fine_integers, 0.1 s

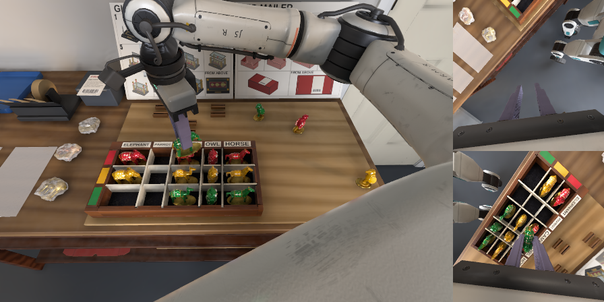R 471 -78 143, 0 -1 -100, 100 9 0, 24. L 328 381 241, 0 0 -100, -88 -47 0, 32. Base. Head -25 53. Camera 137 -32 517, 55 -26 -80, -42 -91 0
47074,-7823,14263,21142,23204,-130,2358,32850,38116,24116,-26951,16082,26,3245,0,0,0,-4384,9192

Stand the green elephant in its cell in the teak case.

46428,-1910,14266,23390,20980,8,0,32853,38140,24103,-26964,16089,10,3245,0,0,-1,-4353,9192
